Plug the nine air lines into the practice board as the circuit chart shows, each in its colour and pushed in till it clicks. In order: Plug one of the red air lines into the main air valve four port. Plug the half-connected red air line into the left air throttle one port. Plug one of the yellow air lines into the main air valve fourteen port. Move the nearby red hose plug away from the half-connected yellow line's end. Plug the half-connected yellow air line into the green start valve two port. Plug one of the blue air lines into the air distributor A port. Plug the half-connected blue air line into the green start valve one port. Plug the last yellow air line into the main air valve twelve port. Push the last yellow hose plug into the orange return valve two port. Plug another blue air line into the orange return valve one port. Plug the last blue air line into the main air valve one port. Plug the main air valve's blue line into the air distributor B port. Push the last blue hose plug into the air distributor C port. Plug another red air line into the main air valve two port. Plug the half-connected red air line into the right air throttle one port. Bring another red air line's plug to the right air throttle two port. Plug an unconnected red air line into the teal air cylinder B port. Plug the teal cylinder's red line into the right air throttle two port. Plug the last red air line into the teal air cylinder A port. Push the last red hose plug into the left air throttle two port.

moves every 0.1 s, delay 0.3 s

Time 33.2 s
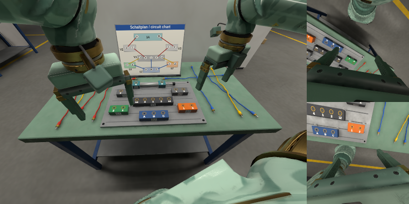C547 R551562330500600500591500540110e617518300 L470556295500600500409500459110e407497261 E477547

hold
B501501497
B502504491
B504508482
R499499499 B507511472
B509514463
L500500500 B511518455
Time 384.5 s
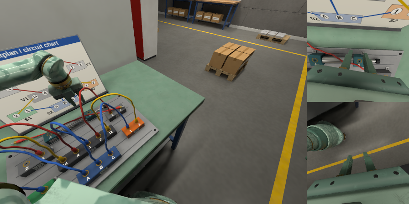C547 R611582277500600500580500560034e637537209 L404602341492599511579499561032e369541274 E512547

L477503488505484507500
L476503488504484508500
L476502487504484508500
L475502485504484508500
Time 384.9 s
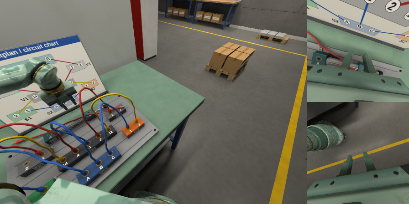C547 R611582277500600500580500560034e637537209 L394603337480596517561499579032e367540267 E512547

L474502483503484508500
L474502482502483508500
L474502481502483508500
L474502480502484509500
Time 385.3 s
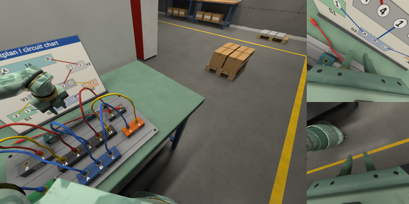C547 R611582277500600500580500560034e637537209 L383604331464592516540500592032e365538262 E512547

L474502479501484509500
L473502479500484509500
L474502479500484509500
Re500499500 L475502480500484509500e500494499
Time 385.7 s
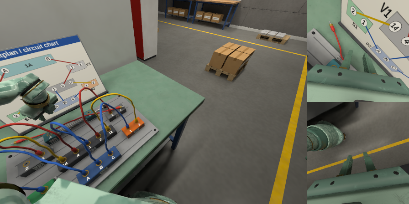C547 R611582277500600500580500560034e637537209 L372605322450586508515500599032e364537258 E512547

L476502479499485508500e501491501
Re500498500 L476502478498485508500e501491503
L476503478498484509500e502494505
L478511479498484508500e502500507
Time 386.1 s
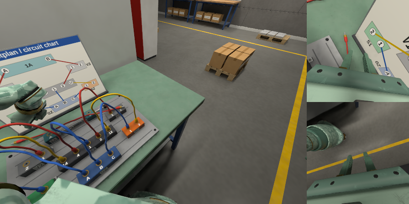C547 R611582277500600500580500560034e637537209 L360607313438579494491500600032e364535257 E512547

L480519481497486507500e502508509
L486524487498491505500e502514510
L494525494e501513508
L500516498e502509504
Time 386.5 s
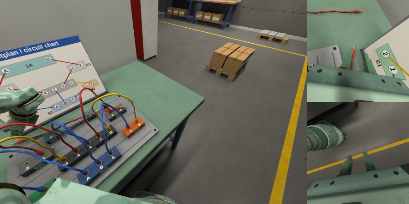C547 R611582277500600500580500560034e637537209 L350610304433570476467501594032e365535260 E512547

L501506499499500500500e500504502
hold
L500500499500500500500
hold
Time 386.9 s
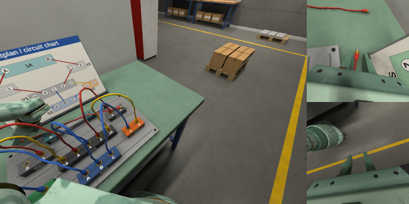C547 R611582277500600500580500560034e637537209 L348619301432568472462501592032e365539262 E512547

hold
L500497499500499501500
L500495499e501497504
Re501502500 L500496499500499502500e501495504
Re501501500 L500497498499499503500e501497505
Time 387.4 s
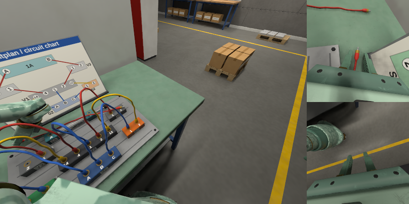C547 R611583277500600500580500560034e637537209 L347619301432567471462501592032e365539263 E512547

L500500499500499502500e502499503
L499504499e501502501
L499504499e500503500
L500504499e501503501
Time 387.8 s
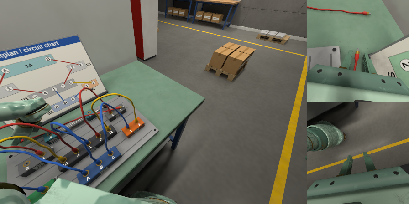C547 R611582277500600500580500560034e637537209 L348617301430565470460500592032e366538264 E512547

Re500501500 L500505500e501503503
L500504500e502502502
L500504499e502503501
L500505500e502503501
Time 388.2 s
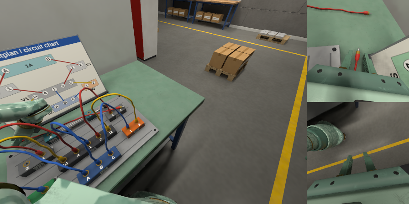C547 R611582277500600500580500560034e637537209 L348619301430565470460500592032e366538265 E512547

L499505500e501501503
L500500500e499500500
Le499501498
hold
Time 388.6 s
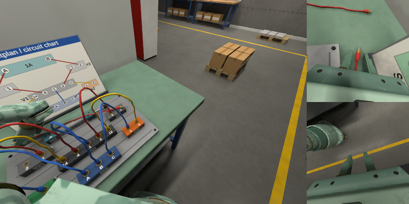C547 R611581277500600500580500560034e637537210 L347620301430565470460500592032e366539266 E512547

hold
hold
hold
L500500500500500500468
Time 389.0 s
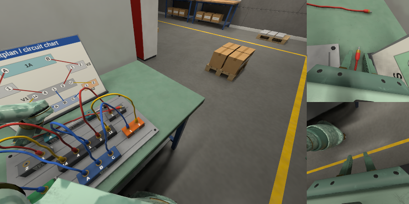C547 R611582277500600500580500560034e637537209 L348620301430565470460500592032e366539265 E512547

hold
hold
hold
hold
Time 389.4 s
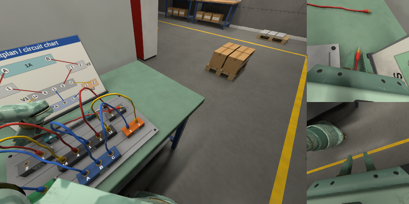C547 R611582277500600500580500560034e637537209 L348620301430565470460500592013e366539265 E512547

hold
L501489502502501496500
L503479503504500491500
L509473504505498487500
L515473506506497485500
L520477508507496484500
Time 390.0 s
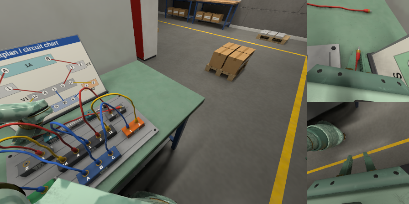C547 R611581277500600500580500560034e637537209 L348617301432568472461500592013e368527268 E512547

L524482510508496484500
L527484512508496484500
L527485512508496484500
L527487513508496484500
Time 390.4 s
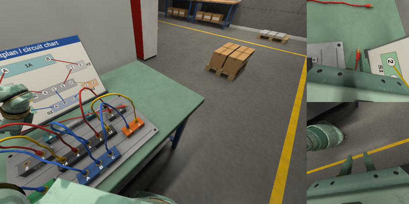C547 R611582277500600500580500560034e637537209 L355607304451584476456500590013e369514262 E512547

L528489513508496484500
L529490514508496485500
L529491515509496485500
L529492515509496485500
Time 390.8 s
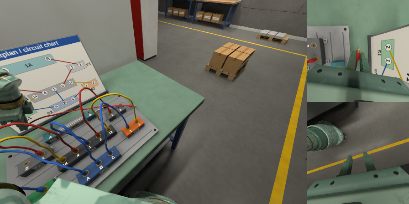C547 R611582277500600500580500560034e637537209 L367601310474595485451500587013e368512257 E512547

L529493516510496485500
L530494516510495485500
L530494516510495485500
L530495516510496486500
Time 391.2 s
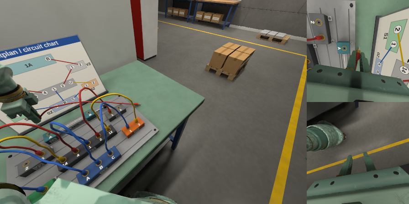C547 R611582277500600500580500560034e637537209 L380597316497600498445500584013e367514253 E512547

L530495517510496486500
L530496516511496486500
L529496515511495486500
L529497514511495486500
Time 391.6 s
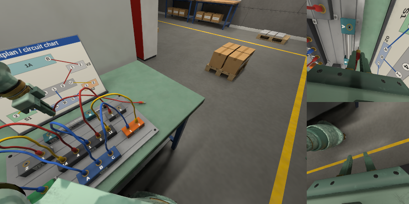C547 R611582277500600500580500560034e637537209 L394595324518597514440500580013e366518251 E512547

L530500514512496487500
L529505513512496487500
L526509511511496488500
L517513506507497493500
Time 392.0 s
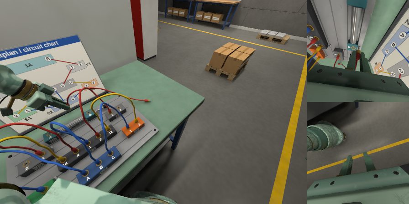C547 R611582277500600500580500560034e637537209 L407594331536588531434500575013e365521250 E512547

L508516502503499497500
L503512500
L501504500501500500500
hold
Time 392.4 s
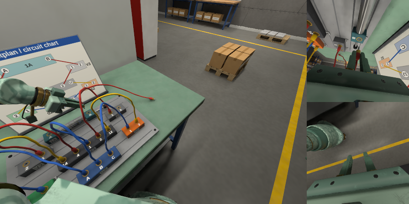C547 R611582277500600500580500560034e637537209 L416599335546577544430501572013e364526252 E512547

hold
hold
hold
hold
